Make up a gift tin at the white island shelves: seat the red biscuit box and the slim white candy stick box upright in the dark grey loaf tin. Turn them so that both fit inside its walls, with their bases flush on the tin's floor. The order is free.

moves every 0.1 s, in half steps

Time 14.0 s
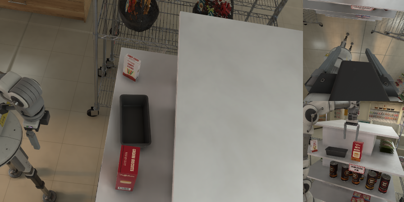C557 R442745363500600500493500400080e369704401

hold
R506504512
R516508532501502496500
R529516557499504492500
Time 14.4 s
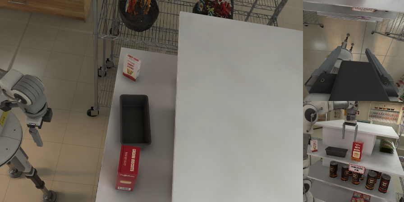C557 R444746367502600500492500400080e368704402

R536520578498506489500
R546524592498508486500
R549526597498508486500
R551526599499508484500
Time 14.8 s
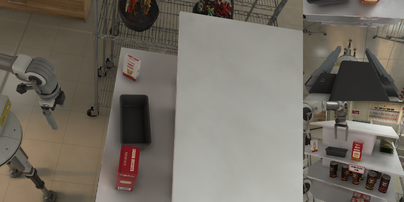C557 R453752386511599498486499401080e365703406

R551526599499510482500
R551526599497510480500
R549526597497510480500
R552526597497510480500
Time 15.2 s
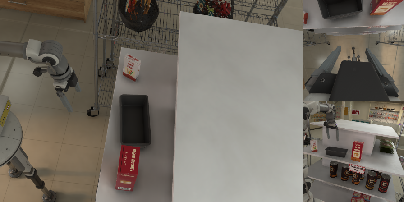C557 R464757407524597495479500402080e363703408

R550526596496512482500
R551526599496512479500
R551526599496512479500
R551526599494510478500
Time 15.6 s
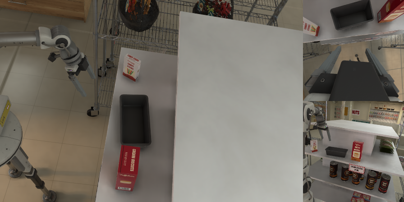C557 R475763428537592488470500405080e369704410

R550524596493510480500
R550524596494512481500
R551524599494512481500
R550524596494510481500
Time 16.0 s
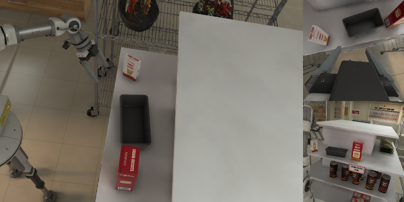C557 R486768449548585480462500407080e382707414

R549524597493510482500
R549526595493510482500
R550526596493510482500
R548524596492508484500
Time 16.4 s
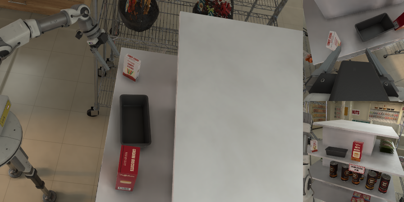C557 R496773469556578472456500410080e397715426

R548524596494508485500
R544524588494508485500
R537520573496506489500
R524512551498502493500
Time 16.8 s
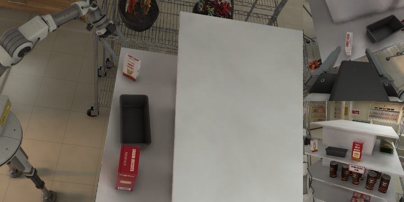C557 R504778486560572466451500413080e408728443

R516508532498500496500
R508504516
R505502506
hold
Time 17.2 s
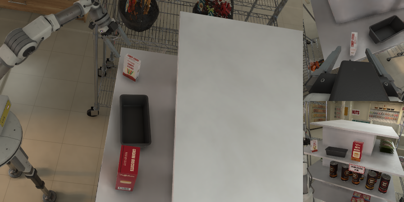C557 R506779489561571465451500413080e411733448

hold
R501502498500500500491
R512514491e512506491
R525532484500500500491
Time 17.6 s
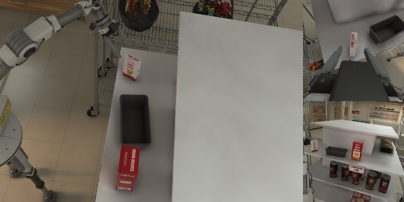C557 R508781488561571465451500413064e411733447

R538546476
R545556474500500500491
R550560470
R549556472500500500491
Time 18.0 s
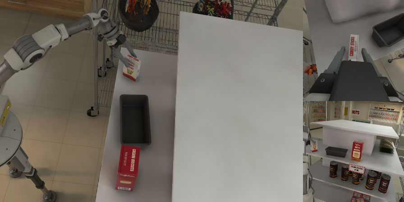C557 R517793483561571465451500413046e417738446

R534538481
R517520490
hold
R501502498
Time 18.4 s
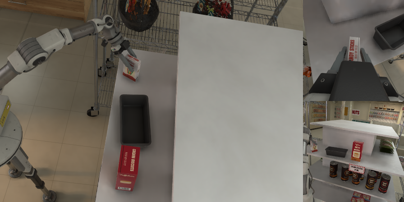C557 R521797481561571465451500413044e420741445

hold
R500500500501500498470
hold
hold
hold
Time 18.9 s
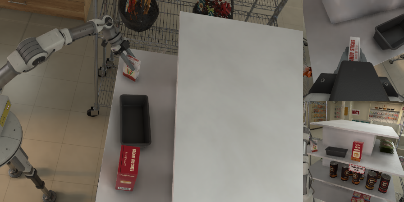C557 R521797481562571465451501413025e420741445

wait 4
R500496500
R500482500e501484498
R500464500e501466498
R500452500e501456498
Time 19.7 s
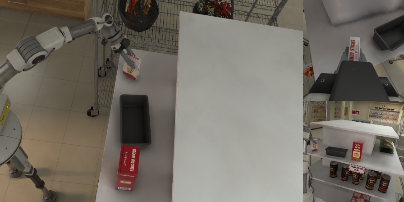C557 R521792481562571466451500413025e420737445

R500452500e500456500
R500456500e500458500
R500468500e502460501
hold
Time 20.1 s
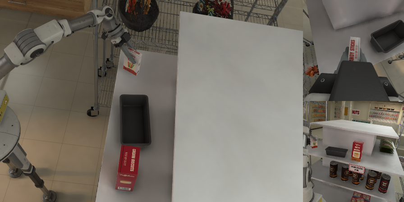C557 R521783481562571466451501413025e420728445

hold
hold
hold
hold
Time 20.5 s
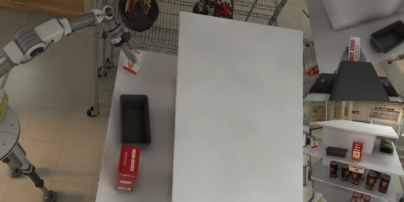C557 R521783481562571465451500413025e420727445

R502490481
R501480458
R502470434500508500500
R502468421499518502500
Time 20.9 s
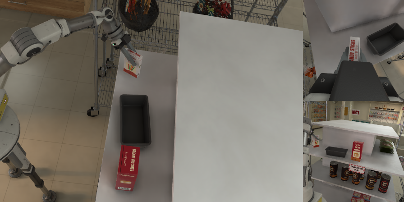C557 R521780473561571464449501414025e419723440

R502470408499528502500
R502474401500532500500
R503480397500534500500
R502488401500534500500
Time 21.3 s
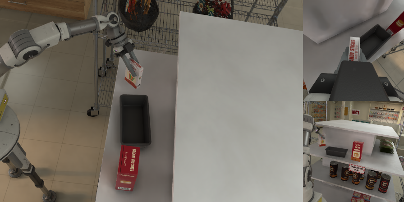C557 R522774453552571452432500427025e419721435

R501494400500534500500
R499496402500534500500e519510474
R499498402500536500500e524518475
R501500406500536500500e524520478
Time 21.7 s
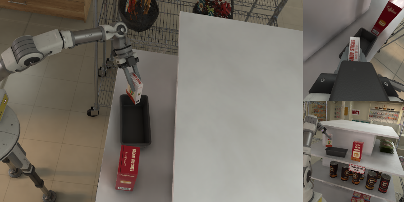C557 R522774432538571441415500447025e422723430

R500500404497534500500e524520478
R501502400499534502500
R500502397500534500500
R499502402500532500500
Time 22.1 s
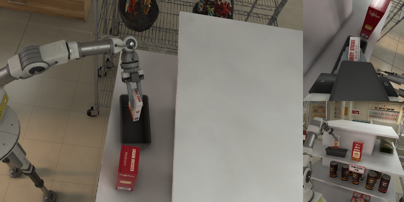C557 R522774411521571433405500470025e428728425

R498500416498524499500
R502500431498518499500
R501500456500512500500
R502500471500506500500
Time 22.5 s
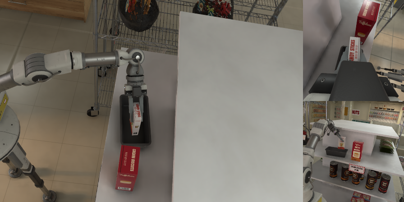C557 R522774396511571430401500484025e432732420

R500500487
hold
hold
hold
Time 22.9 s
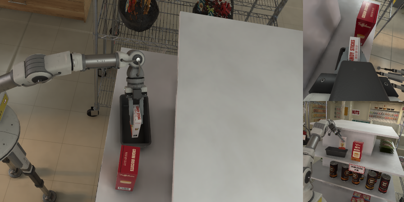C557 R522774394511571430401500484025e432732419

R502518501500502500500
R502538501500506500500
R504558501500508500500
R504564501500508500500
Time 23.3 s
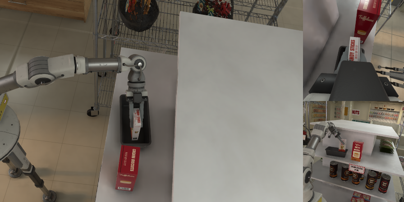C557 R523783394508571430401500488025e434735420

R502564501500506500500
R502554501500506500500
R502542501
R503530500500504500500
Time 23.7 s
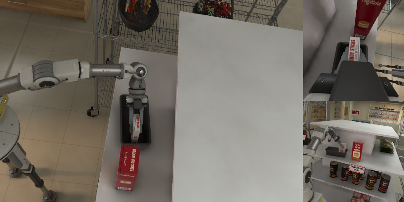C557 R523794394506571429400500492025e436741421

R500518500
R500510500
hold
R500502500
hold
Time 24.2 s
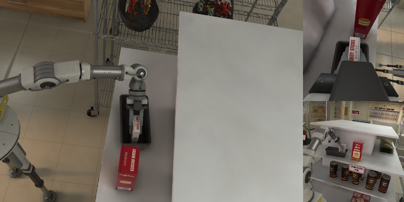C557 R523796394505571429400500493025e437742421

hold
R500502500500500500527
hold
hold
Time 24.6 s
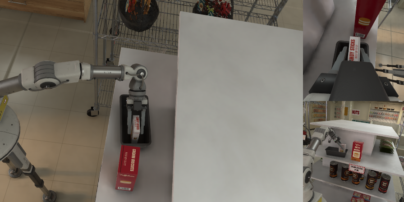C557 R523796394505571430400500493048e437742421

hold
hold
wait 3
R500484493500500500528
R498466483497502500500
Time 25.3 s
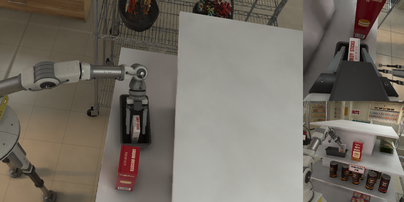C557 R523794393505571429400500493060e437742421

R495446471493504500500
R493436460488506499500
R489428449483508500500
R485428444480510500500
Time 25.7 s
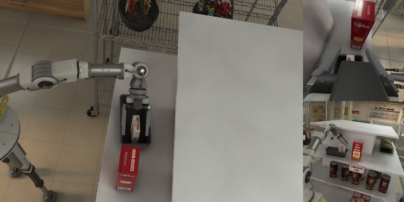C557 R521780384501563423400500498080e436740420

R485430441480512500500
R483432442480512500500
R484442448482510501500
R489456459486506502500
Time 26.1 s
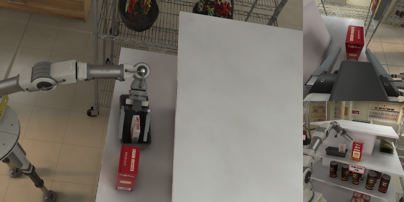C557 R518767373495553415400500506080e436740418

R492470471492504501500
R495482484
R498492493497500500500
hold
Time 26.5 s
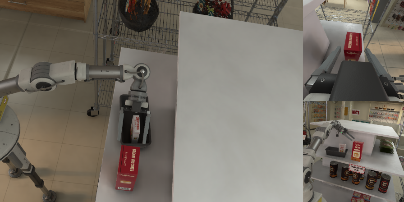C557 R517763370494550414400500507080e436739417

hold
hold
R499510482e498492483
R498522463
R495530446
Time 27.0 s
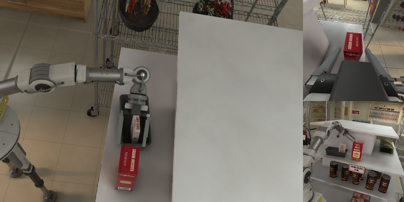C557 R517766366494550413400500507080e436738414

R495532444
R495534441
R496534439
R496536439
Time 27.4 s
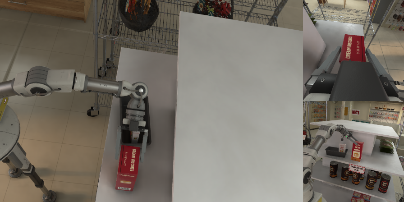C557 R516773353494550413400500507080e435735408

R496534442
R497524460
R497514478
R500506493
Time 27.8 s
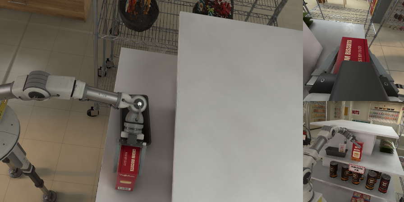C557 R515778345494550414400500507080e435735404

hold
hold
R500498500500500500478
hold
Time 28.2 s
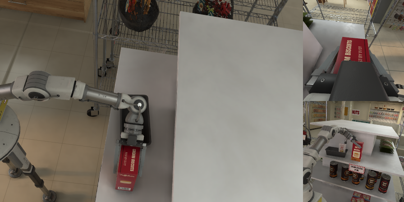C557 R515778344494550414400500507077e435736404

hold
hold
hold
hold
R499478502
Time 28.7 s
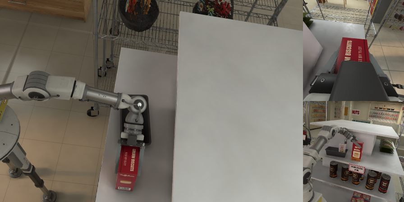C557 R515778344494550414400500507069e435735404

R499452504
R502424514501496498500
R501412528501492498500
R490418550500490500500
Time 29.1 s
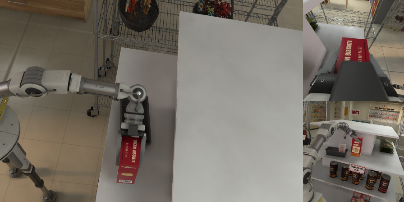C557 R515762348497550414400500503069e432732405

R476432567498488499500
R458458579498488499500e436420524
R446478587500486500500e426418524
R443492595502484501500e427430527
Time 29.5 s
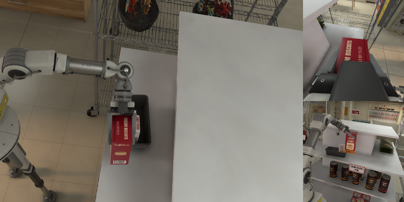C557 R506755365507549413400500492069e420716411

R448496599502484501500
R461500601502486501500
R473500608503486500500
R488500612503486500500
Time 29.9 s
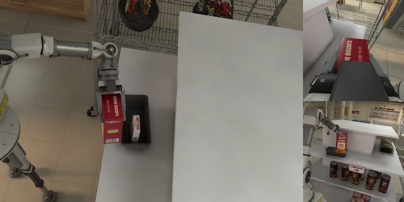C557 R499755387517550415402500481069e408707418

R500500613500486500500
R518500609500488500500
R537502601500490500500
R562502580
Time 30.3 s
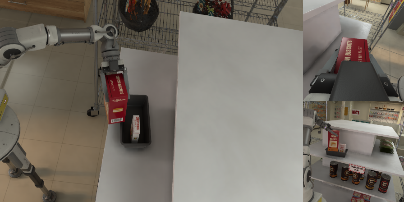C557 R504755410523550417404500473069e410710426

R582504560
R584504531
R573502513
R551500499498498499500
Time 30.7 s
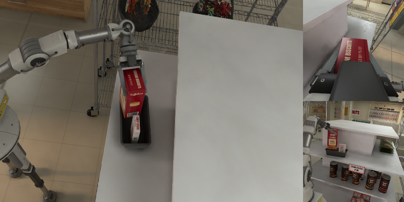C557 R520756416523550417404500473069e426729435

R532500497
hold
hold
R500498500
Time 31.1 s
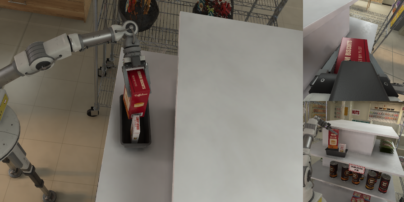C557 R523756416524550417404500472069e429735436

hold
hold
R498516499500502500500
R500534497502506501500
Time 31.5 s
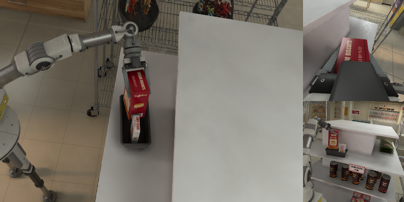C557 R523758416523550416404500473069e430736436

R501546496502508501500
R500550493500510500500
R499552494500510500500
R501548496500510500500
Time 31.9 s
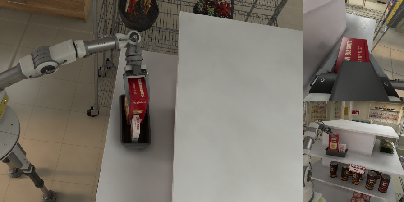C557 R523769414517550415402500480069e433742437

R500542497500508500500
R500534497500506500500
R498526499500504500500
R498520499500504500500
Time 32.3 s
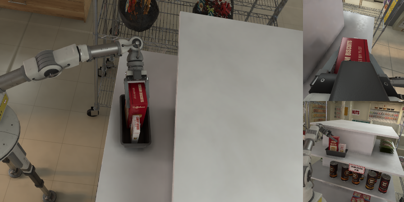C557 R523776414513550414401500485069e435747437

R498512499
R500506500
hold
hold
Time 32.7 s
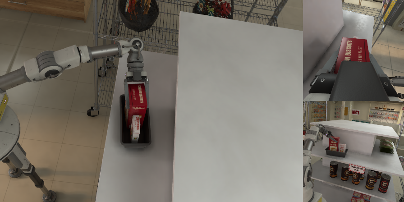C557 R523777414513550414401500485069e435748437

R500502500500500500511
hold
hold
hold
R502490494496500499500
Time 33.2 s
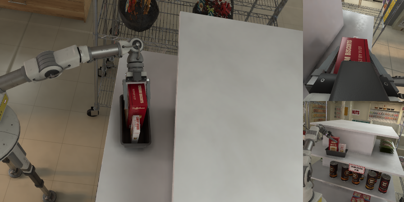C557 R523777414513550414401500485080e435748437

R504472485487500498500
R504452478475500496500
R502438474468500496500
R498434476468500496500
